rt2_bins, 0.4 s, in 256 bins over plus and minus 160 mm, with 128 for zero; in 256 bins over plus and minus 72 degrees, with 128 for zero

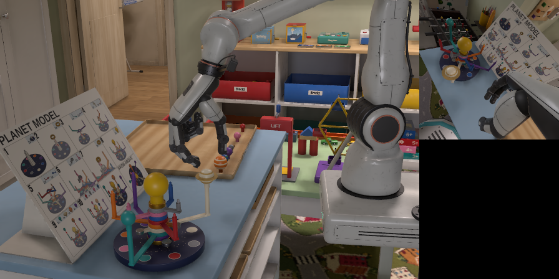R 470 140 137, -31 -8 -95, 90 29 -32, 48, tips 21 31 176, 33 101 178, 9 101 178, -14 57 94, -30 55 84. Base. Camera 268 1311 590, 16 -93 -33, -99 -16 -2

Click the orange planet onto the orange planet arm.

0 127 60 112 132 114 145 164 128 128 128 128 128 128 128 128 128 128 128 128 128 128 128 128 128 128
